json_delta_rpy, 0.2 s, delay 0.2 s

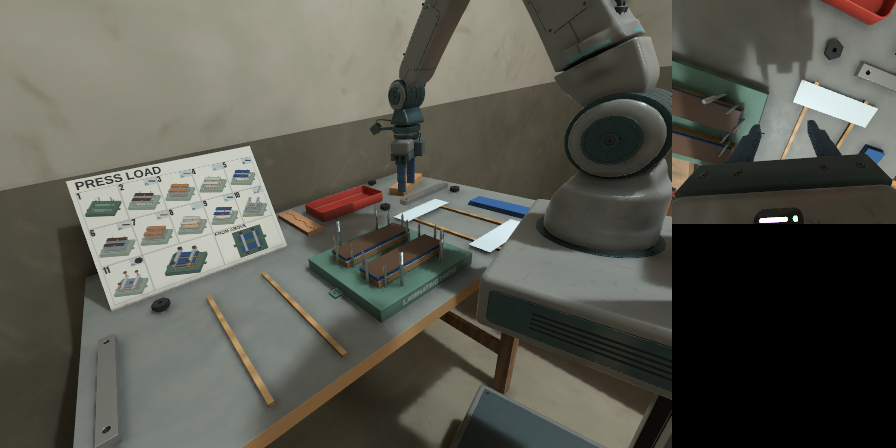R 470 -106 136, 0 1 -100, 21 -98 -1, 66. Base. Camera 61 612 404, 63 -65 -42, -75 -66 -10

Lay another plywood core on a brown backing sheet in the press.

{"arm": {"position": {"x": 23.6, "y": -39.4, "z": -0.8}, "rotation": {"roll": -0.1, "pitch": 0.0, "yaw": -10.8}}}
